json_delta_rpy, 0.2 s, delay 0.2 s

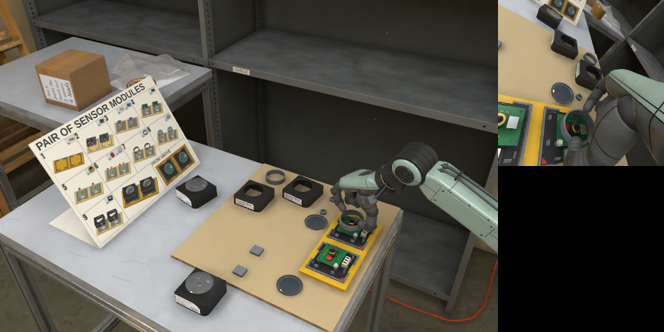R 498 -184 60, 1 -1 -100, 78 -62 2, 31, tips 22 23 132, 21 90 133, 8 54 76, -14 52 67. Base. Camera 416 696 829, 30 -76 -58, -94 -34 -3

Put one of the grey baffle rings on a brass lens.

{"arm": {"position": {"x": 0.7, "y": 0.1, "z": -2.5}, "grip": 0.13}}
